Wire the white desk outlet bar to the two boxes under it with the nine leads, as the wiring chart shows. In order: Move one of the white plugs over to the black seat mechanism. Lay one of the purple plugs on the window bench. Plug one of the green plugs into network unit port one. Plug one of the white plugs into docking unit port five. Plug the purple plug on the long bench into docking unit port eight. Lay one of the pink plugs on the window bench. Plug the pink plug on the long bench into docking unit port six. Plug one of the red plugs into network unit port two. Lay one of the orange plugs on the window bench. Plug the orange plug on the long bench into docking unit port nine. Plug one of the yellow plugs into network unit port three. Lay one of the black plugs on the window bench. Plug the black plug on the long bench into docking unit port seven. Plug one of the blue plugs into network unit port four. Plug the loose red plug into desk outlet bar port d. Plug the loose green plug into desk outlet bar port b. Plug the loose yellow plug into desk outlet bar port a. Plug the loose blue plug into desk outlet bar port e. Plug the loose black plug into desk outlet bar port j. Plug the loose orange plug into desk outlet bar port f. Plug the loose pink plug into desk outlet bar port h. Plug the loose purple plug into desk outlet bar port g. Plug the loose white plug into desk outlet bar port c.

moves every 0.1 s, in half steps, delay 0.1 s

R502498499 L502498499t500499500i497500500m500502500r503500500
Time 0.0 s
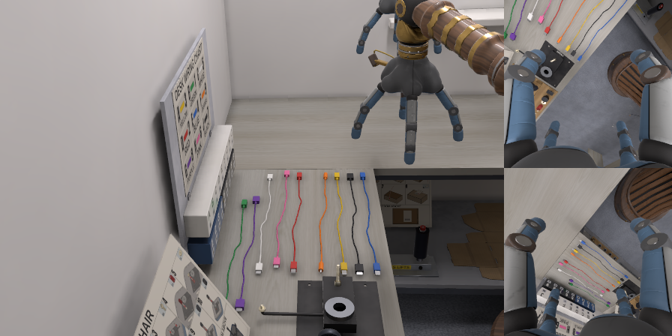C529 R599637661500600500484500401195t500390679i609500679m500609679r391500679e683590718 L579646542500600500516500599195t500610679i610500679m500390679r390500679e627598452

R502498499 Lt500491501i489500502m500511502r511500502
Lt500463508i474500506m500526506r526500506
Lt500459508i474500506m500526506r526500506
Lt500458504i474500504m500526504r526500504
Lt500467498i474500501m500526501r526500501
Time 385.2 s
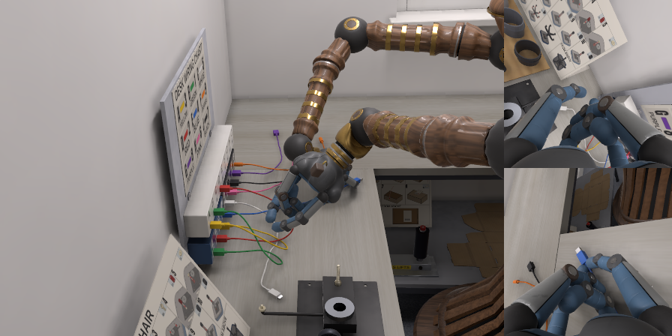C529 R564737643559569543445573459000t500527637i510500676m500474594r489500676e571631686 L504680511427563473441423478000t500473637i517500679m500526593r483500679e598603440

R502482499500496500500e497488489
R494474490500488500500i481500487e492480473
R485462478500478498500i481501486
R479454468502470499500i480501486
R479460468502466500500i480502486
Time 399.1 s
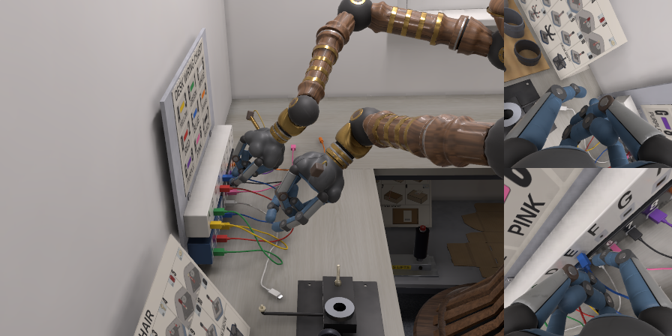C529 R476706606429570506570571494000t500527637i523502675m500474594r476502675e573615686 L504680511427563473441423478000t500473637i517500679m500526593r483500679e598603440

Ri492498501r509499500
Ri496499502r506499501
Rr502499502
hold
Rr501499503
Rr501500501
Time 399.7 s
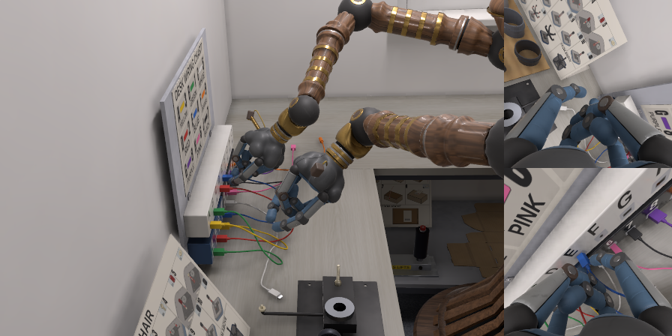C529 R476706606429570506570571494000t500527637i518500679m500474593r482500679e573615686 L504680511427563473441423478000t500473637i517500679m500526593r483500679e598603440

R504494501r501500500
R515480499r501500498
R529462501r501500497e508470502
R549452500500502500500r500500499
R569452502500504500500
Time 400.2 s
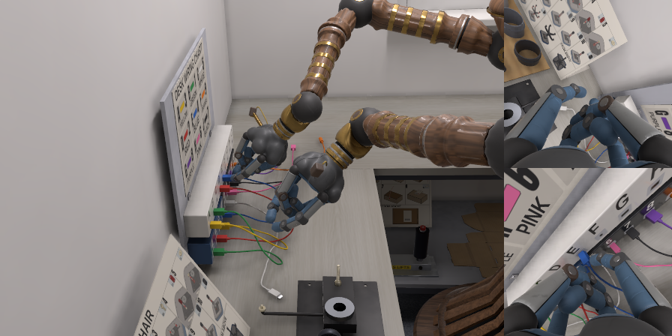C529 R480701606429570506570571494000t500527637i518500679m500474593r484500678e575609688 L504680511427563473441423478000t500473636i517500679m500526594r483500679e598603440

R581462514500514500500r499500501
R580474528500524500500e510470502
R567490537500532498500
R551500545500538498500
R544510548500542500500
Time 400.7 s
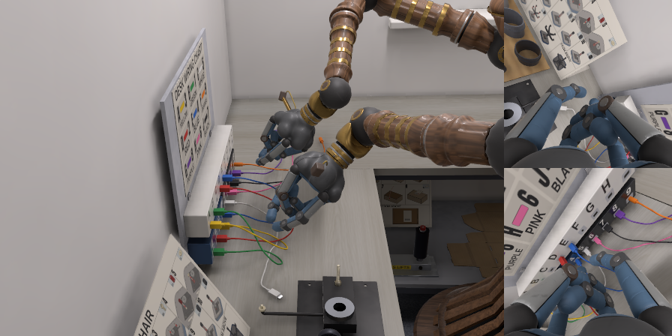C529 R500693612431570519568571481000t500527637i518500679m500474593r482500679e578602690 L504680511427563473441422478000t500473637i517500679m500526593r483500679e598603440

R540510549502542500500
R539510551502540499500e492508484
R539510551502540499500e493508488
R539508551502540500500e492514490
R539510551502540500500e492516492
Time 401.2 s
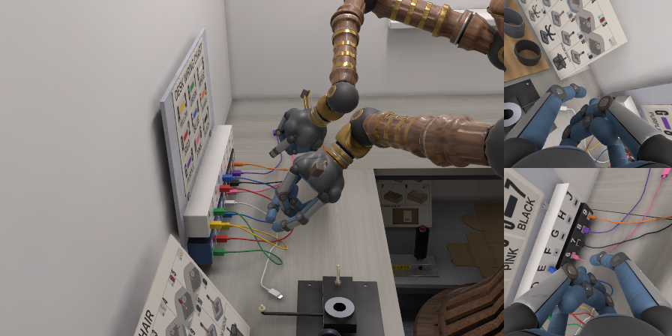C529 R511696626443570543556571458000t500527637i518500679m500474593r482500679e577604688 L504680511427563473441422478000t500473636i517500679m500526594r483500679e598603440

R537510550502542500500
R537510550500542498500
R537510550500540498500
R537510552502540500500
R537510552502540500500e497514503
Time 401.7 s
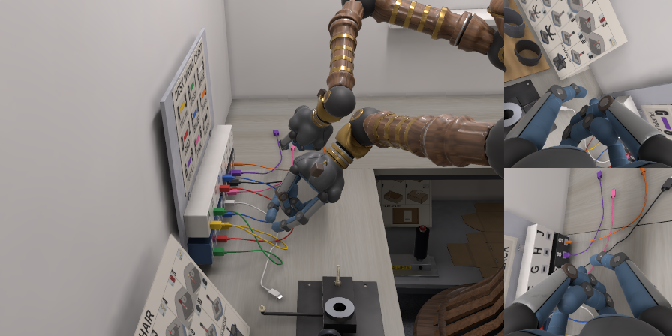C529 R521699640462570561536572440000t500527636i518500679m500474593r482500679e576608689 L504680511427563473441423478000t500473637i517500679m500526593r483500679e598603440

R537510552502540499500e500496498
R537508552500540498500e503482495
R537508552500540500500e503496505
R537508552500540500500e503512515
R536510554500540498500e505500512
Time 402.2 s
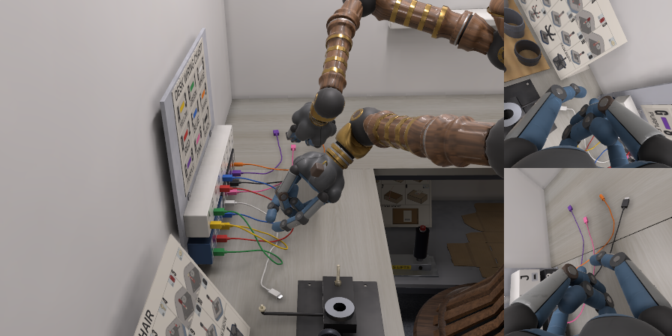C529 R532701654486569571512572432000t500527637i518500679m500474593r482500679e578607692 L504680511427563473441423478000t500473637i517500679m500526594r483500679e598603440

R534508556502540499500e507486506
R535506552502540500500e507496514
R535508552500538500500e510510527
R536510554500538500500e512516534
R536508556500540498500e514516536
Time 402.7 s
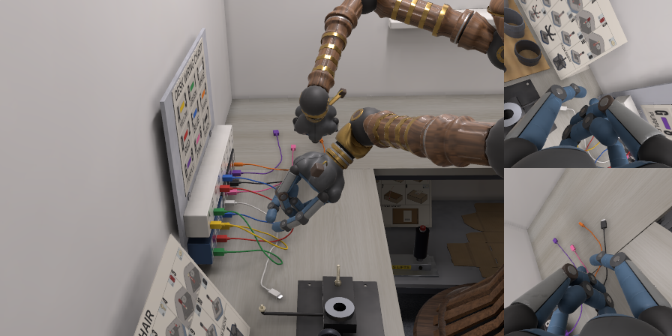C529 R542704669513569571487573432000t500527636i518500679m500474593r482500679e581606698 L504680511427563473441423478000t500473637i517500679m500526593r483500679e598603440

R536508556500540498500e515516539
R536514556500538500500e517520541
R536522554500538500500e517522539
R530540546500532498500
R522560536500524500500
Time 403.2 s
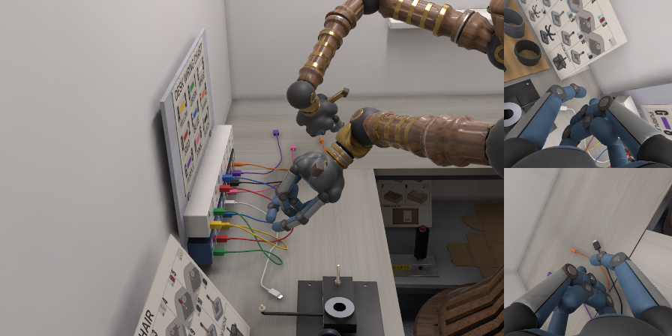C529 R552709683538569562464573442000t500527637i518500679m500474593r482500679e586611709 L504680511427563473441423478000t500473637i517500679m500526593r483500679e598603440

R515574522500514500500
R508576510500506500500e486554497
R503560503
R502536500
R502516499
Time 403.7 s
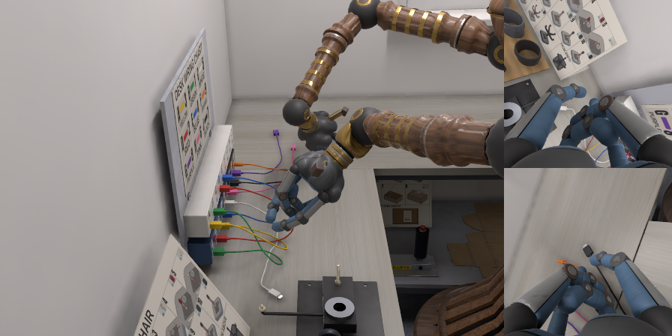C529 R555727687545568558459573446000t500527636i518500679m500474593r482500679e584623710 L504680511427563473441423478000t500473636i517500679m500526593r483500679e598603440

hold
hold
hold
hold
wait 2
R506506510500502500500
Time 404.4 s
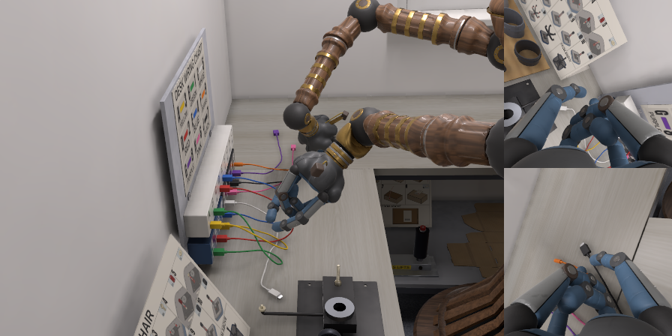C529 R555728687544568558459573445000t500527636i518500679m500474593r482500679e584623710 L504680511427563473441423478000t500473637i517500679m500526593r483500679e598603440

R512514519500506500500
R516522527500508500500
R518526529500508502500
R515528522
R509526513e500516502
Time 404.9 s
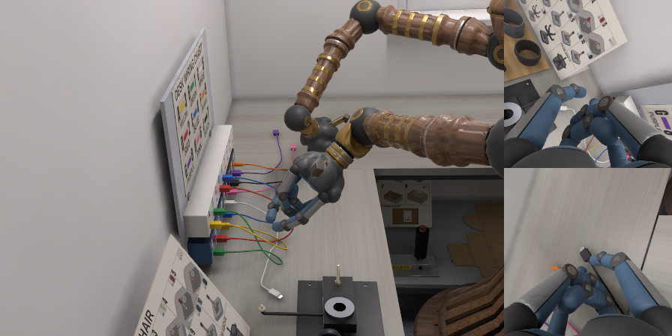C529 R558734693547569556455573448000t500527637i518500679m500474593r482500679e587627715 L504680511427563473441422478000t500473637i517500679m500526593r483500679e598603440

R508520510e498514500
R506514508e498512500
R505514505e497512497
R503518503i500502501r500502501
R505518503i501505502r499505502
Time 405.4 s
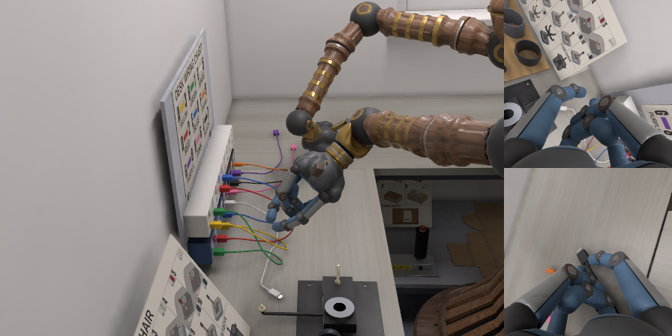C529 R559738694547568556455573448000t500527636i516495678m500474593r484495677e586629715 L504680511427563473441422478000t500473637i517500679m500526593r483500679e598603440

R505514503i503511503r497510503
Ri506517504r495516504
Ri509518505r492518505
Ri491514497r510514497
Ri478511486r522511486
